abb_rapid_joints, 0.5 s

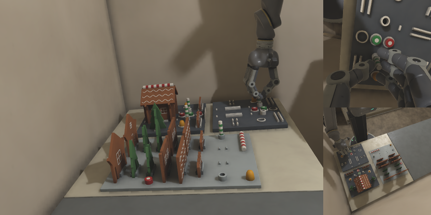R joints 45 37 -8 121 27 24 -93, 370 -354 73, 14 1 -99, 99 7 14, 10, tips 0 -16 175, 30 8 176, 0 18 179, -30 8 176. Torso joints 884. Base. Camera 650 856 446, 9 -95 -30, -99 -5 -13
MoveAbsJ [45.5,37.0,-8.1,121.2,27.3,24.0,-93.4], vmax, fine, tool0;
g_MoveTo 10.2;
Set_thumb [0.0,-15.9,175.5];
Set_index [30.3,8.2,176.4];
Set_middle [0.0,17.6,179.1];
Set_ring [-30.3,8.2,176.4];
Set_torso [883.8];
Set_base [0.0,0.0,0.0];

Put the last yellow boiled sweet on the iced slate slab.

MoveAbsJ [45.4,36.9,-8.1,121.2,27.3,24.1,-93.3], vmax, fine, tool0;
g_MoveTo 27.9;
Set_thumb [0.0,-26.3,175.4];
Set_index [30.3,23.7,177.5];
Set_middle [0.0,24.7,177.9];
Set_ring [-30.3,23.7,177.5];
Set_base [-0.1,0.0,0.0];
